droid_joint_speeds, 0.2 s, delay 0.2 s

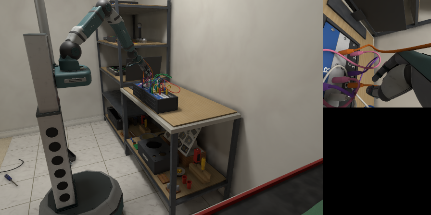R joints -24 40 110 -21 -40, 629 240 992, 46 -22 -86, 57 81 10, 5, tips 15 33 124, 16 61 126, 6 43 74. Torso joints 734. Base. Camera -4 -1337 1339, 40 85 -35, 90 -43 0

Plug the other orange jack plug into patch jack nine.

[0.12, 0.22, -0.55, 0.77, 0.27, 1.00, 0.000, 0.012, 0.000, 0.006, -0.015, 0.001, 0.000, 0.000, 0.000, 0.000, 0.000, 0.000, 0.00]
